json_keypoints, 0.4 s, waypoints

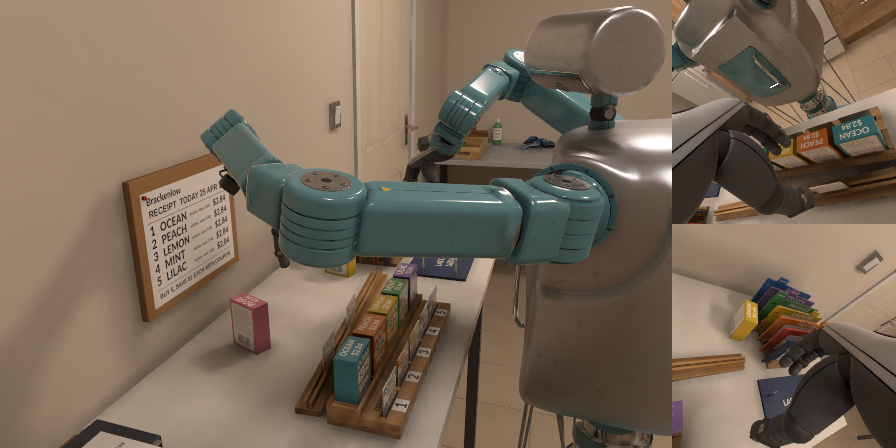R 430 -100 1084, 0 0 -100, 86 -50 0, 68, tips 15 5 124, 21 88 125, 4 88 125. L 430 300 1084, 0 -1 -100, 74 68 0, 55, tips 15 -12 125, 21 -81 126, 4 -82 126. Base. Camera -102 943 1406, 56 -77 -30, -81 -58 -3
{"right": {"points": [430.2, -100.2, 1203.7, 392.1, -77.9, 1083.7, 468.2, -122.3, 1083.6], "thumb": [14.9, 5.2, 123.9], "index": [21.0, 88.4, 125.0], "middle": [4.1, 88.4, 125.0]}, "left": {"points": [430.0, 300.4, 1204.1, 457.5, 324.9, 1084.0, 402.6, 274.5, 1084.3], "thumb": [15.0, -11.9, 124.7], "index": [21.2, -81.0, 125.6], "middle": [4.4, -81.7, 125.5]}, "base": [0.0, 0.0, 0.000]}

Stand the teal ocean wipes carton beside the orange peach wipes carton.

{"done": true}
